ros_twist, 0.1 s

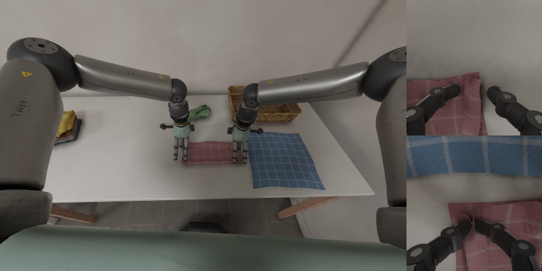R 539 -142 20, 3 1 -100, -100 -8 -3, 5, tips 0 -14 144, 23 100 132, 0 9 146, -23 97 134. L 540 114 29, 3 1 -100, 100 -6 3, 32, tips 0 25 145, 23 -101 131, 0 -24 147, -23 -103 129. Base. Camera 131 3 613, 61 3 -79, 4 -100 0

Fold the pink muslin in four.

right_twist: {linear: {x: 0.000, y: 0.000, z: 0.000}, angular: {x: 0.00, y: 0.00, z: 0.00}}
right_gripper: {position: 0.005}
right_thumb: {thumb_x: 0.000, thumb_y: 0.000, thumb_z: 0.000}
right_index: {index_x: 0.000, index_y: 0.009, index_z: -0.007}
right_middle: {middle_x: 0.000, middle_y: 0.000, middle_z: 0.000}
right_ring: {ring_x: 0.000, ring_y: 0.000, ring_z: 0.000}
left_twist: {linear: {x: -0.007, y: -0.012, z: 0.000}, angular: {x: 0.00, y: -0.07, z: 0.13}}
left_gripper: {position: 0.035}
left_thumb: {thumb_x: 0.000, thumb_y: 0.000, thumb_z: 0.000}
left_index: {index_x: 0.000, index_y: 0.000, index_z: 0.000}
left_middle: {middle_x: 0.000, middle_y: 0.000, middle_z: 0.000}
left_ring: {ring_x: 0.000, ring_y: 0.000, ring_z: 0.000}
cmd_vel: {linear: {x: 0.000, y: 0.000}, angular: {z: 0.00}}
